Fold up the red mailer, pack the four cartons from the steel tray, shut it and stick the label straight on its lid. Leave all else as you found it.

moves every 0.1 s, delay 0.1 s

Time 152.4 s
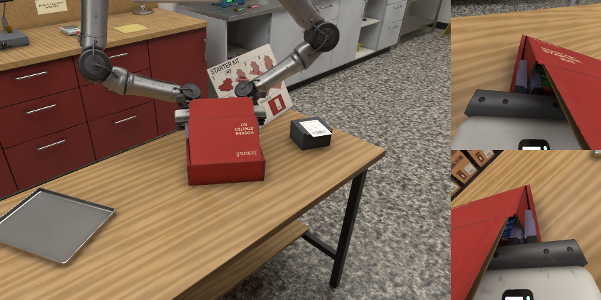C533 R470659513508547412400507495002e393605540 L524660519512546412402492482002e583591577

L501500501501502497500
L500499504501502497500
L496491519
L496484533502502500510e509491511
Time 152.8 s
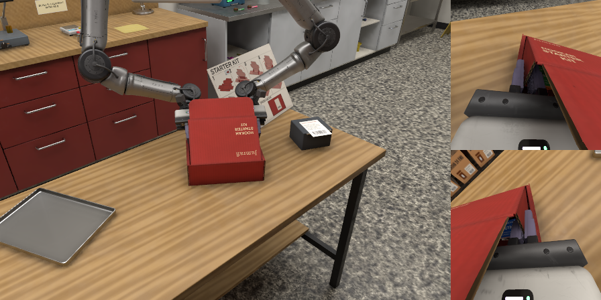C533 R470660513508547412400507495002e393605540 L524659520512546412401495484016e583591576

L511482534507509502500e528469505
L530484522512518504513e545445493
L536485506518528507500e550427481
L529486495522533508518e543423473
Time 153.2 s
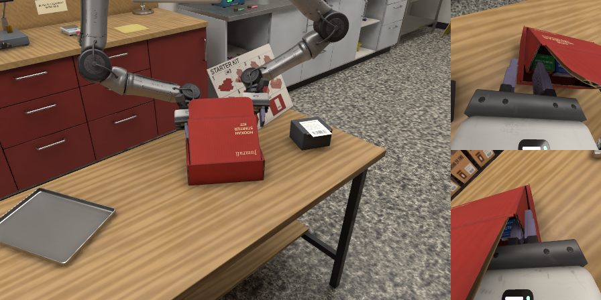C533 R470660513508547412400507494002e393605540 L528653531500554416400494496034e593579578

L518485488522533508500e530432474
L510485486520530507500e518448480
L505485487519527507513e511460483
L502489489514520506500
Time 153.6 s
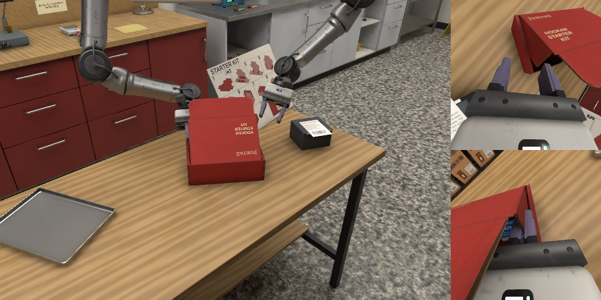C533 R470660513508547412400507494002e393605540 L536647528461573444409479535052e607552568

L500493492508513504500
L498497495505508502500
L499498495504506502500
L500498494504506502500
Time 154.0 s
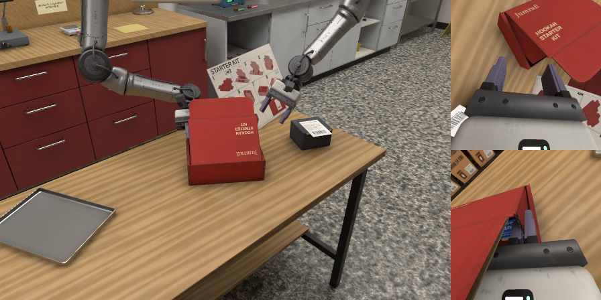C533 R470660513508547412400507494002e393605539 L537644525447577465420468550065e608545563

L498498496504506502500
L498498495503506501500
L499498496504506501500
L499498495504506502500
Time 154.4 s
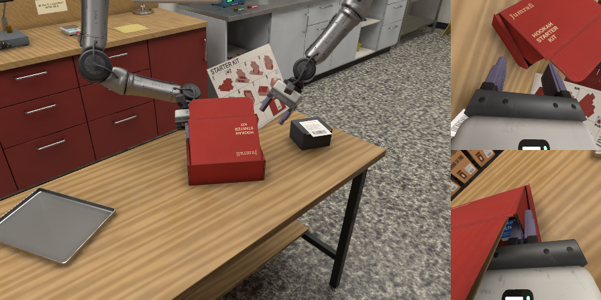C533 R470660513508547412400507494002e393605539 L536643523443578474425463555065e607542557

L500498495504505502500
L500498495503505501500
L500497494503505501500e495492482
L497499492506509502509e492495477
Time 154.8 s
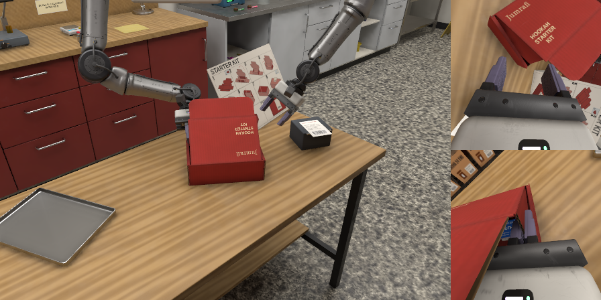C533 R470660513508547412400507494002e393605539 L536642521439577482430458558065e605538548

L491505480514521505500e477499449
L485509465522533507518e458507424
L480512455523536508500e446522423
L477515457522533508500e443539441
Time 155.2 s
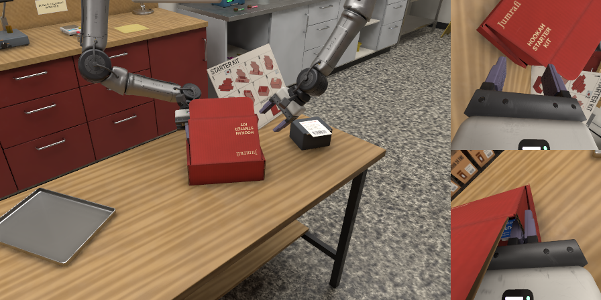C533 R470660513508547412400507494002e393605540 L533643513434574513451443566069e596538529

L474518461520529507514e440551456
L471519465517524506500e438553467
L469519469513520505500e432550471
L463518481508513503500
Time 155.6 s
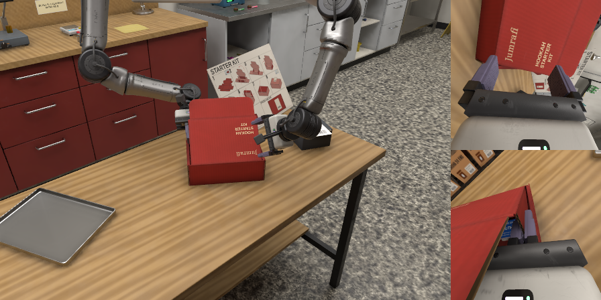C533 R470660513508547412400507494002e393605540 L523650496443557559484422560092e572556509

L457517494
L458516508501501501500
L464513515
L476510516494500499500
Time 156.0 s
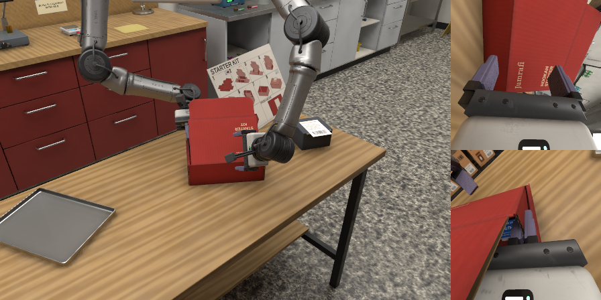C533 R470660513508547412400507494002e393605539 L507657492449550570494417555092e553568503

R500501500501500499510 L489507514487499498500
R500501500501499500507 L498505509484499498500
R499501500500498501516 L501504507485500498500
R499501500500498502500 L500502504490500499500e514493504
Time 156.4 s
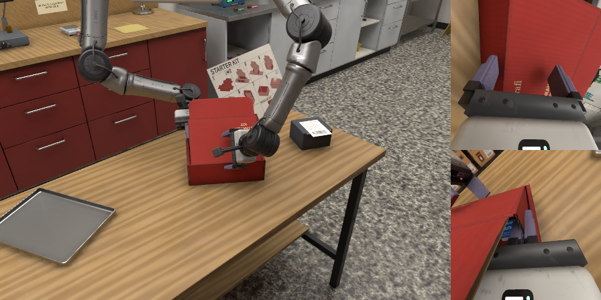C533 R470660513509547412400507494002e393605539 L501660498450560562492425566092e556566504

R499499501500498503500 L501501503495500500500
R499492515
R497484531500498500500e493503507
R485483535503490494500e469495499
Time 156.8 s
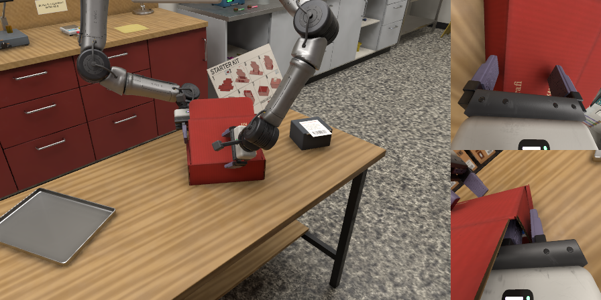C533 R470659515509547412400503491018e392605539 L501661499450566556492432573092e560564504

R470485527506479487504e441479487 L500502502499500500500
R468476523509469481500e427464477 L498503501496500499500
R483462529511462477506e433455474 L498503501493500499500
R504449536512460476500e443461486 L500503503493500499500
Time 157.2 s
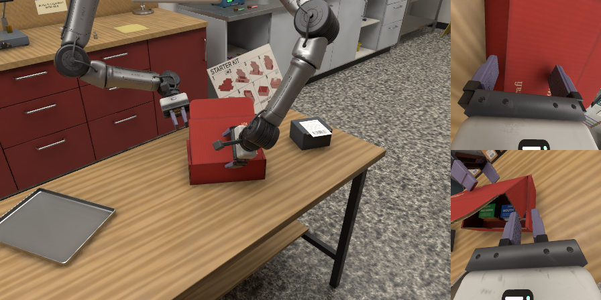C533 R461651527538549422408520467022e372598536 L501661499451567555491433574092e560563504

R519443539511463478500e457473499 L501502502495500500500
R531453534508472483500 L500502502497500500500
R539470524505481488500
R547487514503487492500e533508485 L501501501
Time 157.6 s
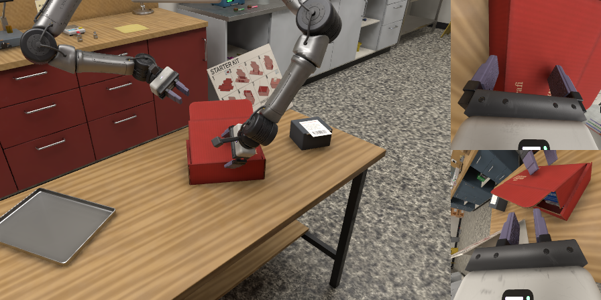C533 R466631541582540459443550435028e356587532 L501661499451571550491439578092e562562505

R551499508503491494500e543512486
R550505504502493495500e544513489
R545506503502494496500e540512493
R529505503
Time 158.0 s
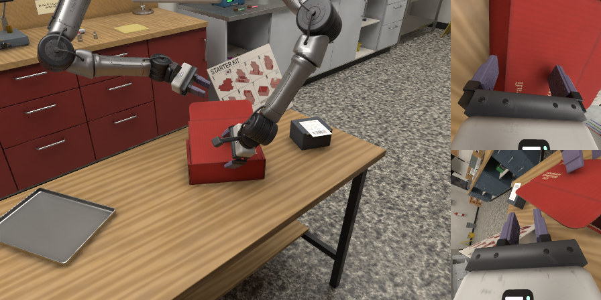C533 R486628545590533473458557430028e372591527 L501662500451571550491439579092e562562505

hold
hold
hold
R500500500
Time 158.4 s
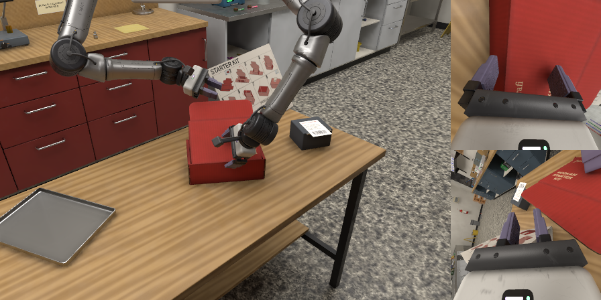C533 R494630546592532476461559429028e379593526 L501662500451572550491439579092e562562505

hold
R500502499
R501509496498499500500
R501515495496500499500
R501517498494500499500
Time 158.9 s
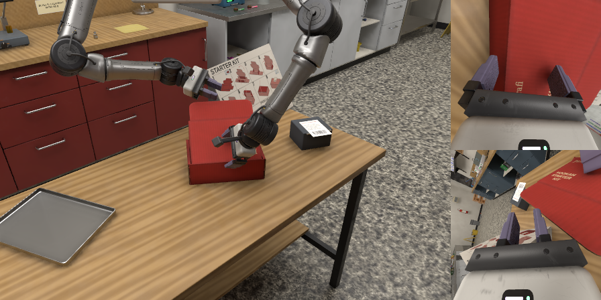C533 R494631545592532476461558428028e379593527 L501662500451571550491439579092e562562505

R500517503492500499503e501509513
R500517502489500499503e503509513
R500517501488500499500e502510514
R499519499488501499500e502510513
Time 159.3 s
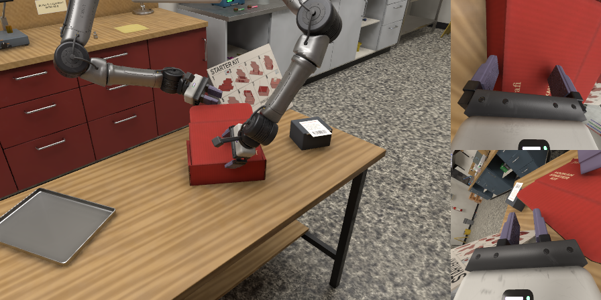C533 R494637545593527473463550422028e379597532 L501662500451572550491439579092e562562505

R499519495488501499500e504509510
R500518491488501499500e506507507
R501518489489501499500
R502517486491501499500
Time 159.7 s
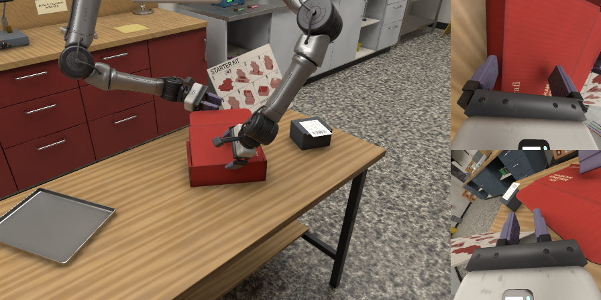C533 R494644546593520469464537415028e380601537 L501662498451573548490441580094e562562505

R503517483492501499500
R503516480494501499500
R503515480495501499500
R503513481495501500500
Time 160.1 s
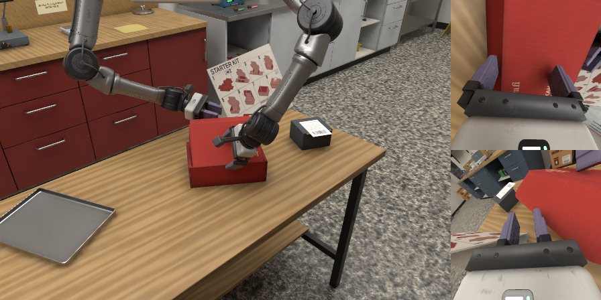C533 R494651543593516468465529411029e383603539 L502661498451573548491440580093e562561504

R503512482495501500500
R503512481
R503510483500501499500
R503505487505501500500
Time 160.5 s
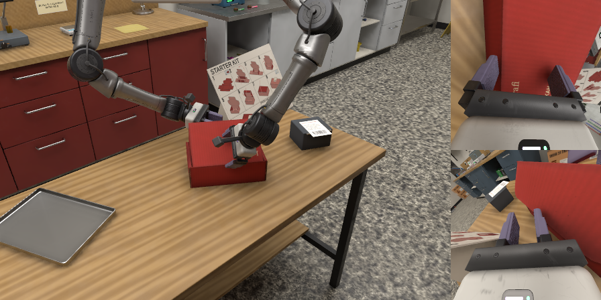C533 R495658537593514467465525410030e387603538 L501660498451571550491439578092e562561504

R502500491509501501500
R502497494514501502500e498493491
R501497496514501502500
R500498497509500501500
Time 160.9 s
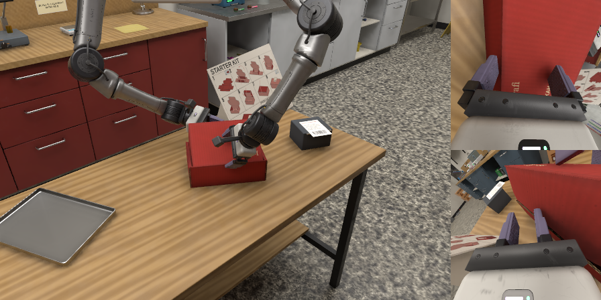C533 R495659534593519468463535414030e388602535 L501661498451572550491439579093e562561504

hold
hold
hold
Le504507506
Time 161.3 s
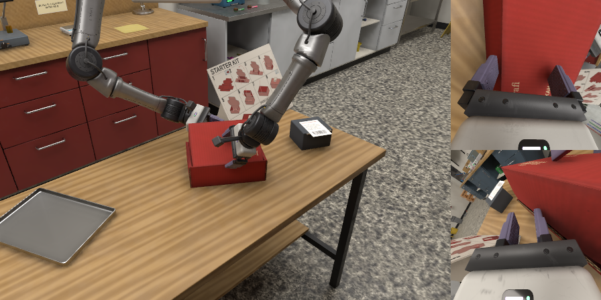C533 R495659533593523471463542417030e387601534 L501661498451572549491439579093e562561504

Le508513512
Le510517516
Le510518518
Le509519519
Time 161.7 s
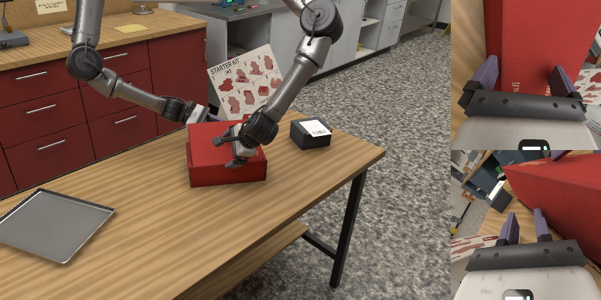C533 R495659533593523471463541417030e387601534 L501661498451572549491439579093e565565508

Le508519519
Le507519519
Le506520520
L498504505e504520520
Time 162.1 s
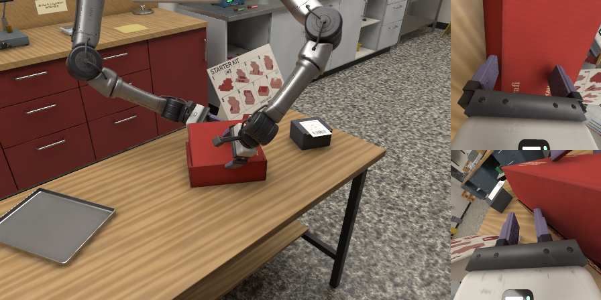C533 R495659533593523471463541417030e387601534 L501661498451572550491439579093e568571515

Le502519519
R501499498
hold
hold
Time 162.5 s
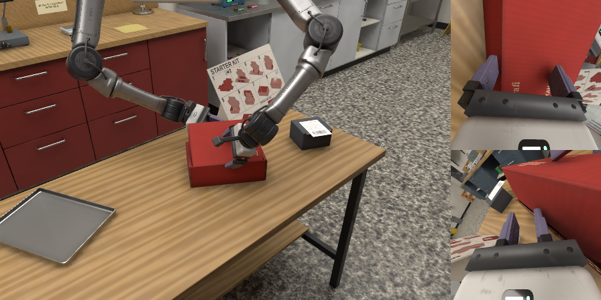C533 R495659533593523470463541417030e387601534 L501661499451572550491439579093e569577521

hold
R501499496
R500500494501500500500
R500501496506499501500 L499504506498500500500
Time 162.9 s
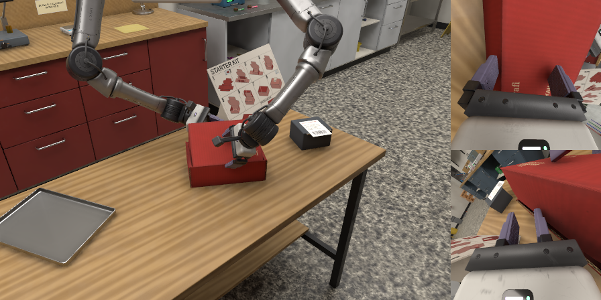C533 R495659533593523470463542417030e387601534 L501661499451572550491439579093e569577521

R500503499511500501500 L499505508495500499500
R500504502514500502500 L499506509492500499500
R500505503515501502500 L499507509489500499500
R499504504514501502500e495503505 L499507509489500499500
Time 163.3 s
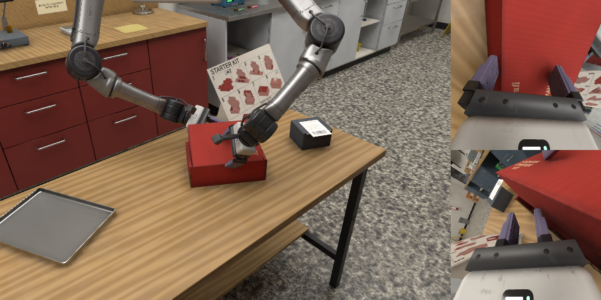C533 R495660533593528474463551423031e387600533 L501661499452575545490445583092e571576522

R500503505511501501500e494505509 L499508508489500499500
R499497510506500500500e491506512 L499507507491500499500
R498490514502500500500e488506513 L500506506493500499500
R493482514 L500507506491500499500
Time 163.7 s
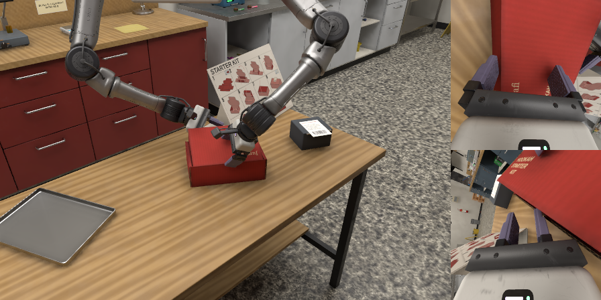C533 R495662535592534479462562432031e384602536 L501663501453582533489457590092e575575524

R487477512 L500507505487500498500
R482473506 L499507504487501498500
R480474504 L499506503488500499500
R487483501 L500505503489500499500
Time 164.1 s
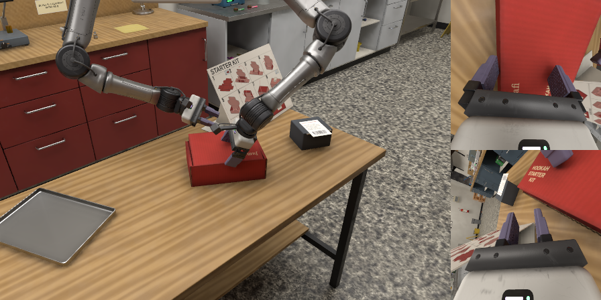C533 R490653540592534479461562432031e376600536 L501665503455587521489471595092e577574526

R495493501e495495496 L500505503489500499500
Re501499498 L500506503488500498500
L500506503489500498500
R500501501 L500504502493500499500
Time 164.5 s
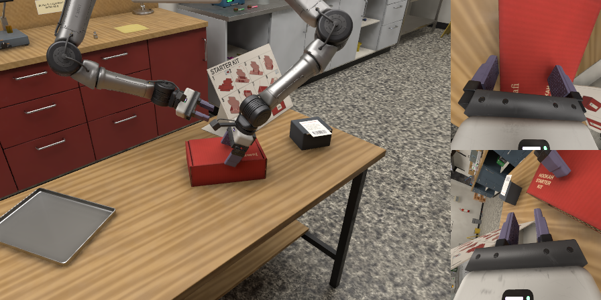C533 R487648540592534479461562432031e373597534 L501667503456590507488486598092e579575528

hold
L500503502
L500500501
L501483498504500500500
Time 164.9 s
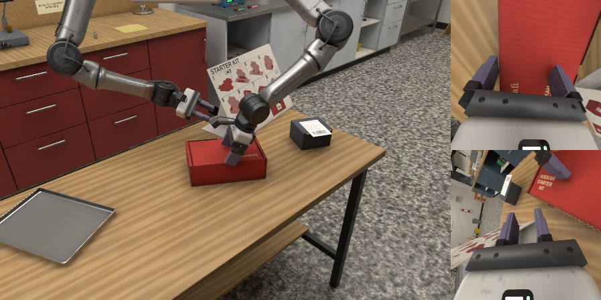C533 R487649540592534479461562432031e373597534 L501667503457590502488492599092e579575530

L501467495507500501500
L501470493506500501500
hold
hold
